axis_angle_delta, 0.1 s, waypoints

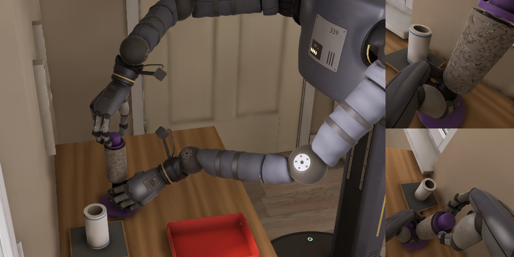R 658 -120 223, 0 0 -100, 90 43 0, 38, tips 15 21 124, 23 73 125, 7 73 125, -10 41 64, -22 39 58. L 661 -121 54, 45 -70 -56, -84 -54 -1, 21, tips 15 -29 124, 22 -62 125, 5 -67 125, -12 -65 121, -27 -61 109. Base. Camera 1058 1142 1067, -37 -76 -53, -90 44 0

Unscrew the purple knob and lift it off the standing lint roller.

right position: 0.2 0.2 -0.1; rotation: 0.01 0.00 -1.00 45.6; gripper: 3.8; thumb: 0.1 0.1 0.0; index: 0.0 0.0 0.0; middle: 0.0 0.0 0.0; ring: 0.0 0.0 0.1; little: 0.0 0.0 0.1
left position: 0.0 0.2 -0.7; rotation: -0.80 0.51 -0.32 0.6; gripper: 0.6; thumb: 0.1 -4.0 -1.9; index: -0.2 2.1 -0.9; middle: 0.0 1.4 -0.5; ring: 0.0 0.4 -0.1; little: -0.3 -0.1 0.0
base: 0.0 0.0 0.0
